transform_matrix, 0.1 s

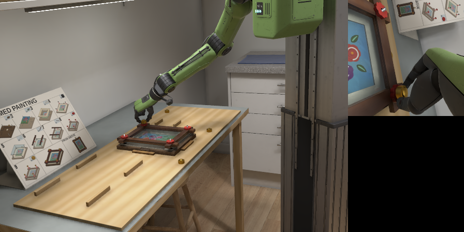R 340 -586 80, -13 -47 -88, 96 -28 0, 9, tips 14 30 124, 16 64 125, 7 44 68, -10 40 60. Base. Camera 997 1064 648, -42 -86 -30, -88 46 -7
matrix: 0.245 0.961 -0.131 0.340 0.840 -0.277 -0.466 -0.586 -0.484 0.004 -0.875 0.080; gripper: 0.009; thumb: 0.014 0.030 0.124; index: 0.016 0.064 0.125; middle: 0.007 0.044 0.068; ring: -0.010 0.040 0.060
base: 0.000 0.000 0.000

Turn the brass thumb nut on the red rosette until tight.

matrix: 0.605 0.750 -0.267 0.340 0.684 -0.661 -0.307 -0.588 -0.407 0.003 -0.913 0.082; gripper: 0.000; thumb: 0.016 0.040 0.121; index: 0.016 0.056 0.122; middle: 0.007 0.044 0.065; ring: -0.010 0.040 0.059
